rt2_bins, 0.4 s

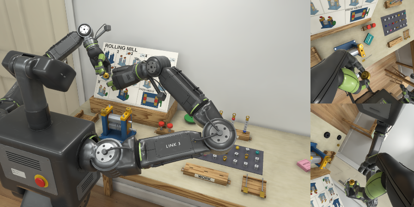R 356 -100 362, 73 55 -40, -67 70 -25, 35, tips 15 22 124, 24 72 125, 6 72 125, -10 40 66, -21 39 60. L 455 27 328, -79 -53 -32, -51 26 82, 10, tips 15 -30 125, 15 -64 125, 6 -45 63, -10 -43 56, -22 -42 51. Base. Camera -484 -546 821, 81 29 -51, 35 -94 2

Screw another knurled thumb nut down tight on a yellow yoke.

0 140 145 125 121 116 148 161 128 128 128 128 128 128 128 128 128 128 128 128 128 128 128 110 100 127 92 211 141 255 129 125 127 129 130 127 128 128 128 128 128 128 128 128 128 128 128 128
